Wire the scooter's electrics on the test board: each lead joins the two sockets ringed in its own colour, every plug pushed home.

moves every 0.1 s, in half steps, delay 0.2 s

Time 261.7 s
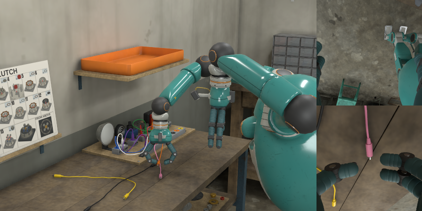C516 R502675664499598483600500496027t500477629i512521630m488521630e551587723 L545609561500600500527500596126t500575645i512426647m488426647e587577505

R506544506
R504540506
R502534504
R500530502
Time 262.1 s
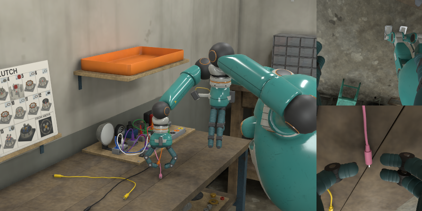C516 R503682665499598483600500497027t500477629i512521630m488521630e550592723 L545609561500600500527500596126t500575645i512426647m488426647e587577505

R500522500
R500516500
R500510500
hold
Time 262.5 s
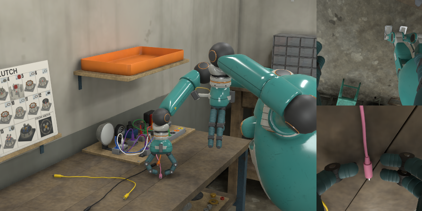C516 R503688666499598483600500496027t500477629i512521630m488521630e550595722 L545609561500600500527500596126t500575645i512426647m488426647e587577505

hold
Rt500506500i500495500m500495500
hold
Rm500495500
Rt500503500i500496500m500495500
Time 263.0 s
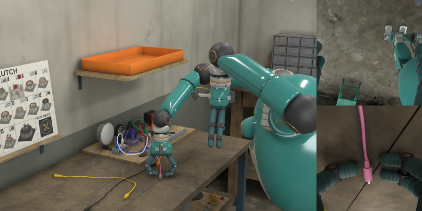C516 R503688666499599483600500496022t500480630i512519630m488519630e550596722 L545609561500600500527500596126t500575645i512426647m488426647e587577505

Rt500502500i500496500m500495500
Rt500502500i500496501m500495500
Rt500503500i500496501m500495500
Rt500504500i500495500m500495500
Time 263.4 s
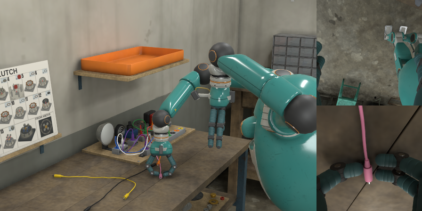C516 R503688666499598483600500496012t500484630i512514630m488513630e550596722 L545609561500600500527500596126t500575645i512426647m488426647e587577505

Rt500504500i500495500m500495500
Rt500499500i500495500m500501500
Rt500500499i500499500m500499499
Rt500509494i500493496m500492496
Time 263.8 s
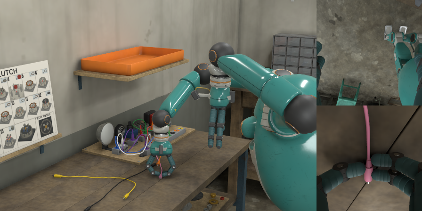C516 R503688666499598483600500496006t500487630i512509631m488510631e550596722 L545609561500600500527500596126t500575645i512426647m488426647e587577505

Rt500518488i500488492m500485492
Rt500521485i500484489m500482489
Rt500521484
R500496500t500521484i500485490m500481488
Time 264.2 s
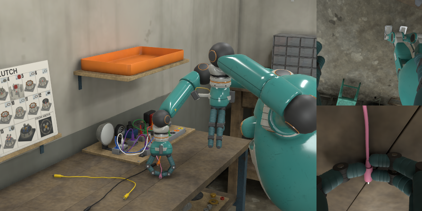C516 R503688666499598483600500496003t500488629i512507630m488509631e550596722 L545609561500600500527500596126t500575645i512426647m488426647e587577505

R500490500
R500484500i500484490
R500480500
R500476500
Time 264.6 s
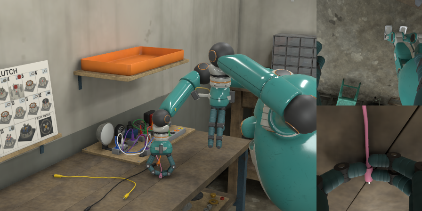C516 R503687666499598483600500497003t500488630i512507630m488510631e550594723 L545609561500600500527500596126t500575645i512426647m488426647e587577505

R500476502
R500484502
hold
hold
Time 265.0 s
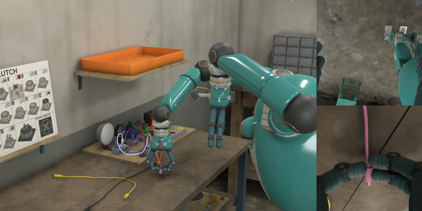C516 R503682666499599483600500496003t500488630i512507630m488509631e551592724 L545609561500600500527500596126t500575645i512426647m488426647e587577505

hold
R525492513500494500500
R552484531500486500500e524466543
R572480550498474500500e537464562
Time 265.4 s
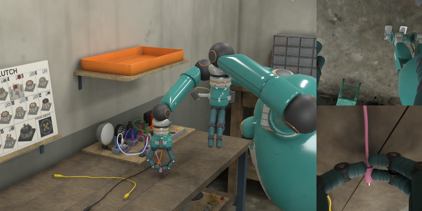C516 R504682666499598483600500497003t500488630i512507630m488509631e551590725 L545609561500600500527500596126t500575645i512426647m488426647e587577505

R581480560498462498500
R583484568498454498500
R582490570498450496500
R580492574498450496500
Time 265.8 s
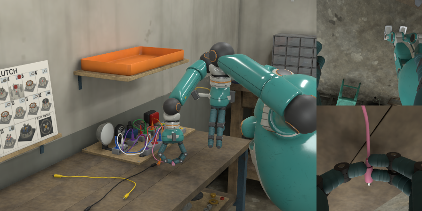C516 R520677678503598482598501520003t500488630i512507630m488509631e561584741 L545609561499600500527500596126t500575645i512426647m488426647e587577505

R580494576498448498500
R578496578498448498500
R574496580498450496500e567490552
R572498582498450496500
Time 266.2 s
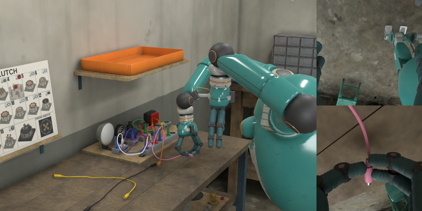C516 R538676695510598484583501556003t500488630i512507630m488509631e576583756 L545609561500600500527500596126t500575645i512426647m488426647e587577505

R570498582498450498500
R568500582500452498500
R562500579500454496500
R554500571500464496500
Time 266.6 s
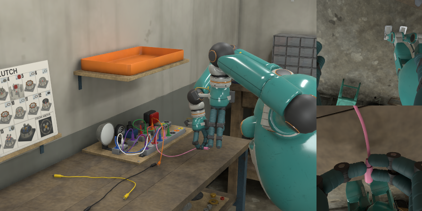C516 R553676713516598488556501583003t500488630i512507630m488509631e592582766 L545609561500600500527500596126t500575645i512426647m488426647e587577505

R545500560500476498500
R535500550500486500500
R528502540
R515502523500498498500
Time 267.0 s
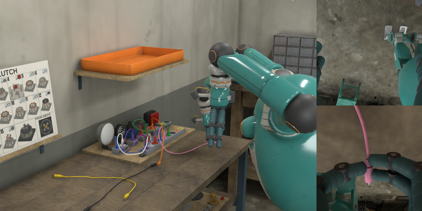C516 R564676728519598493535500594003t500488630i512507630m488509631e607582772 L545609561500600500527500596126t500575645i512426647m488426647e587577505

R504500506
hold
hold
hold
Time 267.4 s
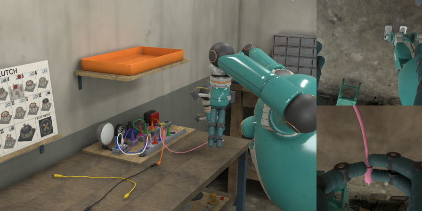C516 R567676732520598493534500594003t500488630i512507630m488509631e610582772 L545609561500600500527500596126t500575645i512426647m488426647e587577505

hold
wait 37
R484470505502500506500e510482497
R463440512503500514500
R445426521509498524500
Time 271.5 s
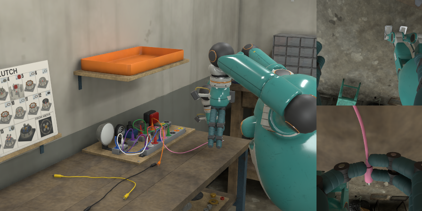C516 R567675732520598493534500594003t500488630i512507630m488509631e610580772 L545609561500600500527500596126t500575645i512426647m488426647e587577505

R430426530514496537500
R422432538516492545500
R416440544515490549500
R411450549515488551500
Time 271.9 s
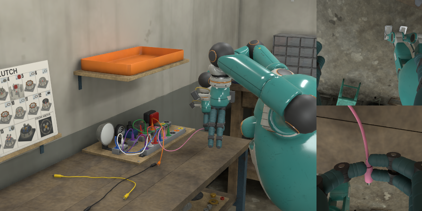C516 R553659738497600501532500595003t500488630i512507630m488509631e617577772 L545609561500600500527500596126t500575645i512426647m488426647e587577505

R411458555515484551500
R413466564511482551500
R414474572509480553500
R420482580509480555500
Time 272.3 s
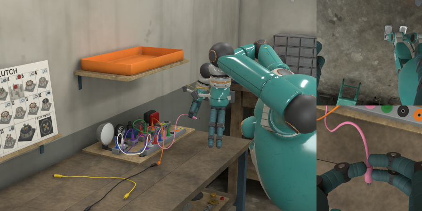C516 R533648749459591509521500598003t500488630i512507630m488509631e624578773 L545609561500600500527500596126t500575645i512426647m488426647e587577505

R423490586507480554500
R429500590503480552500
R439506589503484548500e484512503
R460510568502490536500e478512503
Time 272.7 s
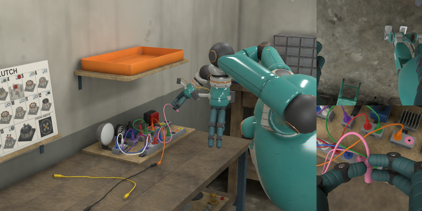C516 R514643767426567505506500600003t500488630i512507630m488509631e627581774 L545609561499600500527500596126t500575645i512426647m488426647e587577505

R476508541501494524500e488524507
R484510533499498518500e495532510
R486510533499498516500e495536510
R484516531501498516500e496546508 Le500500500
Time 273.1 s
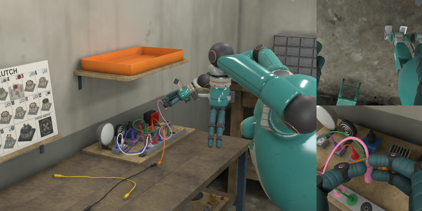C516 R505644779412547499499500600003t500488630i512507630m488509631e624585775 L545609561499600500527500596126t500575645i512426647m488426647e587577505

R482516535501500518500e496550508 Le500500500
R484522537499502518500
R484520539499502520500
R484526539501502520500
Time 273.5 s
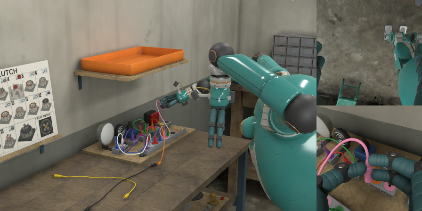C516 R501647787407536499499500600003t500488630i512507630m488509631e622595776 L545609561500600500527500596126t500575645i512426647m488426647e587577505

R482544543501502520500
R482560541501502518500
R485560527499502512500
R489544513500502508500
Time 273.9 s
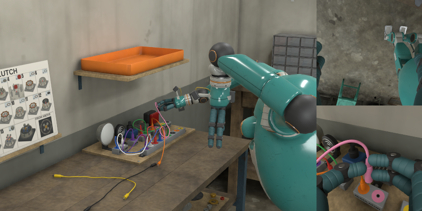C516 R497655796402521500500500600003t500488630i512507630m488509631e615608776 L545609561499600500527500596126t500575645i512426647m488426647e587577505

R496524504
hold
hold
hold
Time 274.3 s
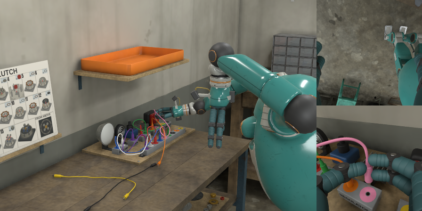C516 R496663799401516501501500600003t500488630i512507630m488509631e612614775 L545609561499600500527500596126t500575645i512426647m488426647e587577505

hold
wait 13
R500508496504500502500
R498516494506500504500
R500522496
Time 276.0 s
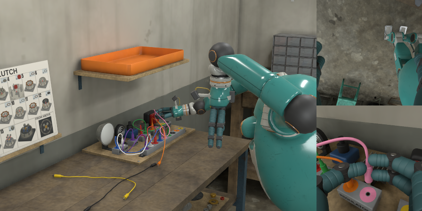C516 R496663799401516501501500600003t500488630i512507630m488509631e612614775 L545609561500600500527500596126t500575645i512426647m488426647e587577505

R502518496502500502500
R502516498
R500514500
R498512500
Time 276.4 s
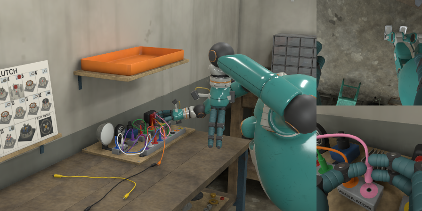C516 R496667798401514502501497600003t500488630i512507630m488509631e612618774 L545609561500600500527500596126t500575645i512426647m488426647e587577505

R498510500
R500508500
R500508500
R502508500
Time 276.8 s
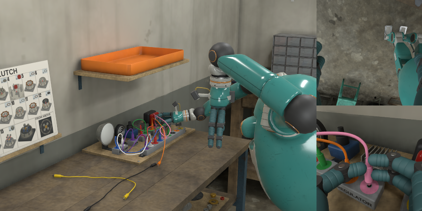C516 R495669798401514502501497600003t500488630i512507630m488509631e611620774 L545609561500600500527500596126t500575645i512426647m488426647e587577505

R506510498
R506520498
R506528498t500522483i500483489m500480487
R506536500
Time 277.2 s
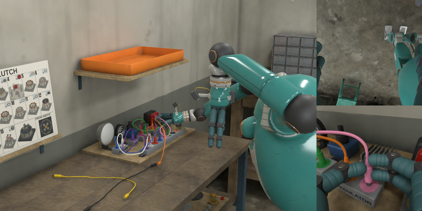C516 R496670798401513502501497600003t500488630i512507630m488509631e611621774 L545609561500600500527500596126t500575645i512426647m488426647e587577505

R506542500
hold
R506538498500500494500
hold
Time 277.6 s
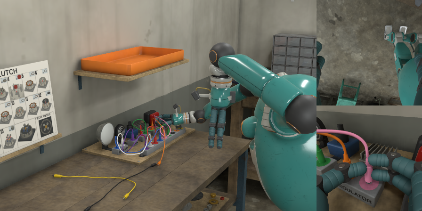C516 R496672798401511502501497600003t500488630i512507631m488510632e610623773 L545609560500600500527500596126t500575645i512426647m488426647e587577505

hold
R506524500
R504514500
R502506500
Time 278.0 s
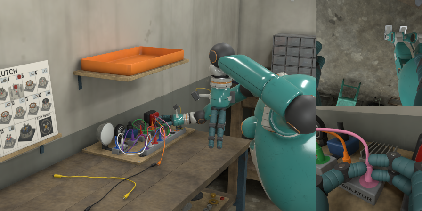C516 R496672798401512502501497600003t500488630i512507631m488509632e610622773 L545609560500600500527500596126t500575645i512426647m488426647e587577505

R502500500
R502498500
hold
hold
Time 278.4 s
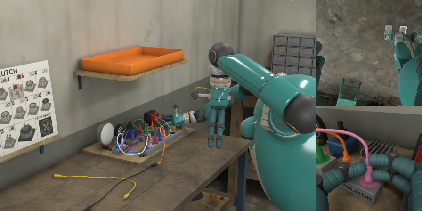C516 R496672798401514502501497600003t500488630i512507631m488509632e611621774 L545609561500600500527500596126t500575645i512426647m488426647e587577505

R502500500t500520485i500485490m500482488
Rt500508493i500496495m500493494
R504500500t500495498i500509499m500507498
R508500500t500489500i500514500m500512499
R520494499t500488501i500515501m500513499
R528488497t500492500i500508501m500508500
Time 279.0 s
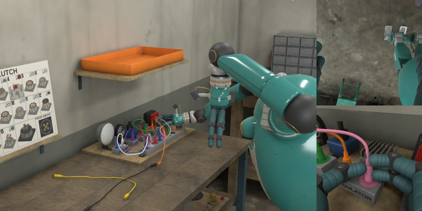C516 R496672798401513502501497600008t500486629i512511629m488512630e611621774 L545609561499600500527500596126t500575645i512426647m488426647e587577505

R536482500t500498499m500502500
R538478498
R534478500t500501500
R526484499e516472505
